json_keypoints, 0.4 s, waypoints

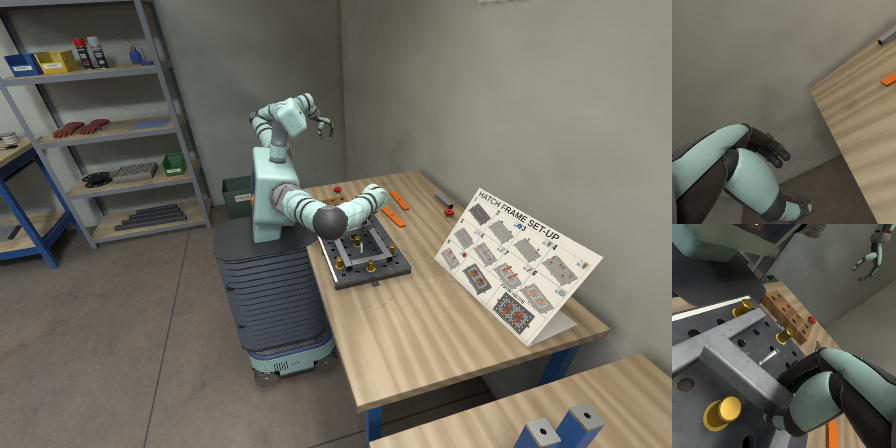R 352 -228 63, 0 0 -100, 0 100 0, 19, tips 13 23 104, 19 54 105, 4 55 105. L 361 379 240, 0 -1 -100, -94 -34 0, 45, tips 13 -10 104, 17 -67 105, 3 -69 105. Base. Camera 24 -1230 762, 18 82 -54, 97 -25 -5
{"right": {"points": [352.4, -227.8, 183.5, 352.1, -247.0, 63.5, 352.3, -208.3, 63.5], "thumb": [13.0, 23.3, 104.5], "index": [18.7, 54.0, 105.4], "middle": [3.5, 55.2, 104.8]}, "left": {"points": [360.8, 380.0, 360.1, 329.9, 368.1, 240.2, 391.5, 390.4, 240.0], "thumb": [12.7, -10.0, 104.3], "index": [17.2, -67.4, 105.3], "middle": [3.0, -68.7, 105.3]}, "base": [0.0, 0.0, 0.000]}

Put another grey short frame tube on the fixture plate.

{"right": {"points": [351.0, -226.2, 170.2, 350.3, -238.1, 50.2, 351.0, -214.0, 50.3], "thumb": [17.9, 58.4, 87.4], "index": [16.6, 30.5, 94.5], "middle": [3.8, 43.7, 99.7]}, "left": {"points": [360.5, 380.3, 360.2, 329.6, 368.4, 240.3, 391.2, 390.7, 240.1], "thumb": [12.8, -9.3, 104.3], "index": [17.2, -68.2, 105.3]}, "base": [0.0, 0.1, 0.000]}
